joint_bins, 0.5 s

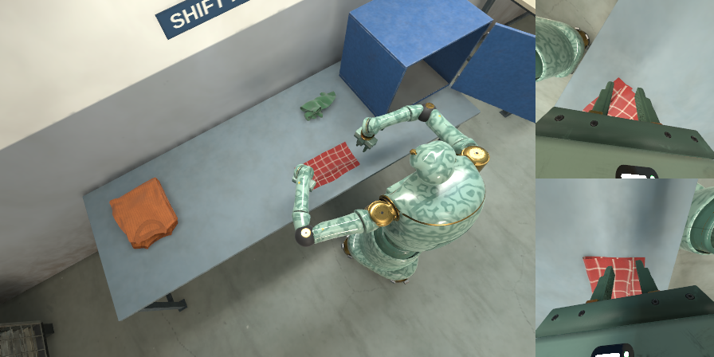R joints 93 12 -82 96 120 -117 21, 469 12 102, 2 4 -100, -98 -20 -2, 38. L joints 111 82 -102 117 122 -102 5, 424 400 103, 3 -3 -100, 88 48 1, 38. Torso joints 244. Base. Camera -42 685 1547, 39 -9 -92, -47 -88 -11

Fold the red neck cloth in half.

127 132 124 150 107 146 193 88 125 137 130 141 111 151 160 88 128 128 128 128
